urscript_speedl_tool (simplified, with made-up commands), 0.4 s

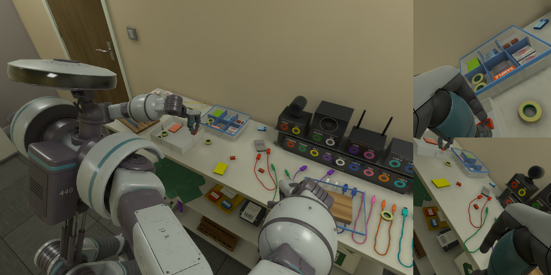R 239 779 510, 1 100 0, 10 0 100, 19, tips 21 31 153, 23 86 155, 9 55 93. L -108 875 1098, 1 100 0, -51 1 -86, 2, tips 21 -41 153, 24 -73 155, 9 -54 86. Base. Camera 943, -3 65 76, 100 5 0

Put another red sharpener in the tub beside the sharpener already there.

right: speedl(in_tool([0.000, 0.000, 0.000, 0.00, 0.00, 0.00]), a=5)
right: rq_move(215)
right: set_thumb([0.000, 0.000, 0.000])
right: set_index([0.000, 0.000, 0.000])
right: set_middle([0.000, 0.000, 0.000])
left: speedl(in_tool([0.000, 0.001, 0.083, 0.00, 0.00, -0.03]), a=5)
left: rq_move(255)
left: set_thumb([0.000, 0.000, 0.000])
left: set_index([0.000, 0.000, 0.000])
left: set_middle([0.000, 0.000, -0.003])
set_base([0.000, 0.000, 0.000])
